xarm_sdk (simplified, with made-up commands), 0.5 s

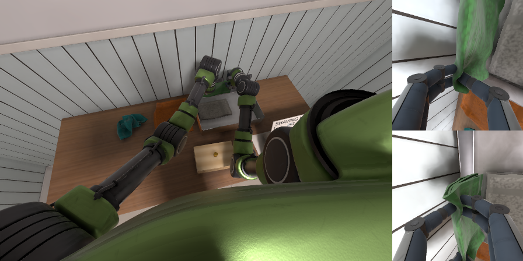R 628 -392 206, 58 -5 -81, -81 7 -59, 4, tips 0 -10 142, 12 11 145, -12 12 145. L 642 -243 205, 67 -6 -74, -74 0 -67, 0, tips 0 8 142, 12 -9 145, -12 -9 144. Base. Camera 93 -22 835, 41 -13 -90, -31 -95 0
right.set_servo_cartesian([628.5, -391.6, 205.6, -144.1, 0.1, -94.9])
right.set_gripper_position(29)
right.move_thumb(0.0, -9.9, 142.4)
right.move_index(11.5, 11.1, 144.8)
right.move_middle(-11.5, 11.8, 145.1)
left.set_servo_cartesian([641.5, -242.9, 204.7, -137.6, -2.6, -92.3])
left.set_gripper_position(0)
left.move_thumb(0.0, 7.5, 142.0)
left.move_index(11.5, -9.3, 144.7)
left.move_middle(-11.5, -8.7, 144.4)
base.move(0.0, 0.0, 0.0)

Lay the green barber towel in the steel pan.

right.set_servo_cartesian([621.5, -392.8, 147.9, -148.5, 0.2, -95.1])
right.set_gripper_position(0)
right.move_thumb(0.0, 4.1, 135.6)
right.move_index(11.5, -1.1, 139.6)
right.move_middle(-11.5, -1.5, 139.7)
left.set_servo_cartesian([633.8, -243.0, 147.0, -140.0, -0.9, -94.0])
left.move_thumb(0.0, -4.9, 135.7)
left.move_index(11.5, 2.3, 139.5)
left.move_middle(-11.5, 2.3, 139.6)
base.move(0.0, -0.1, 0.0)
